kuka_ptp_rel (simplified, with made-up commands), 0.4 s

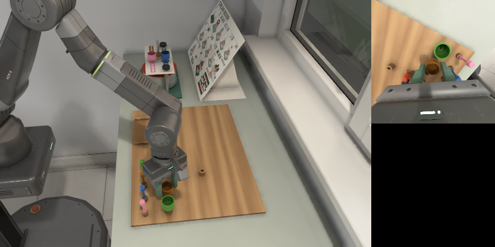R joints 17 48 80 0 52 43, 558 -220 59, 0 0 -100, -87 -50 0, 42. Torso joints 458. Base. Camera 541 -761 773, 10 74 -66, 99 -12 0

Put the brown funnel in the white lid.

PTP_REL {A1 0.01, A2 -0.01, A3 -0.03, A4 0.02, A5 0.11, A6 -0.04}
GRIP(34.1)
